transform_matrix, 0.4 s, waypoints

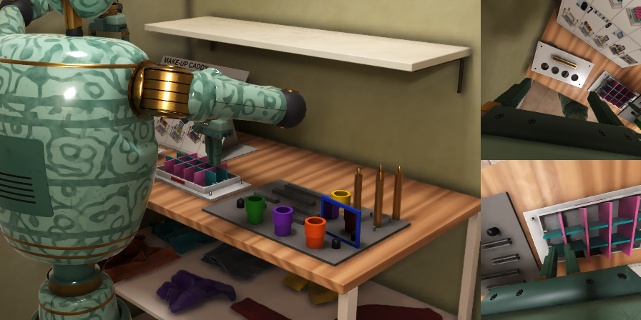R 444 -126 85, 0 -1 -100, 30 95 -1, 15. L 575 313 320, 0 0 -100, 0 -100 0, 110. Base. Camera -1055 -1008 685, 83 44 -33, 47 -88 -1
right matrix: -0.953 0.303 -0.005 0.444 0.303 0.953 -0.005 -0.126 0.003 -0.006 -1.000 0.085; gripper: 0.015
left matrix: 1.000 0.001 -0.002 0.575 0.001 -1.000 -0.001 0.313 -0.002 0.001 -1.000 0.320; gripper: 0.110
base: 0.000 0.000 0.000

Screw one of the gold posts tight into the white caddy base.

right matrix: -0.976 0.219 -0.008 0.437 0.220 0.976 -0.008 -0.199 0.006 -0.009 -1.000 0.106; gripper: 0.041
left matrix: 1.000 0.001 -0.002 0.575 0.001 -1.000 0.000 0.312 -0.002 0.000 -1.000 0.320
